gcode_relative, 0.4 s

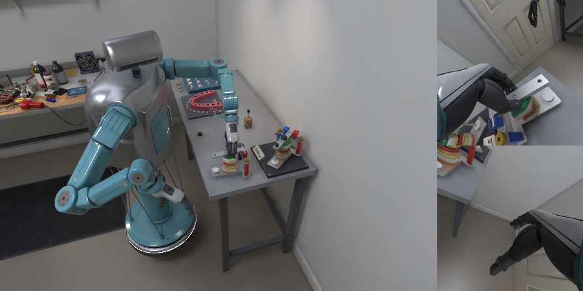R 317 -395 112, -9 0 -100, 100 0 -9, 96, tips 15 -12 123, 21 106 124, 4 106 125. L 478 -64 129, -10 -4 -99, -43 91 1, 21, tips 16 -26 124, 25 -62 126, 7 -63 125. Base. Camera 621 -992 963, -15 75 -65, 98 17 -4

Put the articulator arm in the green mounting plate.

T2 G91 G1 X0.1 Y-0.3 Z1.9 A0.0 B0.0 C0.0 S24.4
T2 M100 (thumb) -2.8 20.4 5.3
T2 M100 (index) 2.5 -13.1 3.8
T2 M100 (middle) 0.8 -8.2 2.2
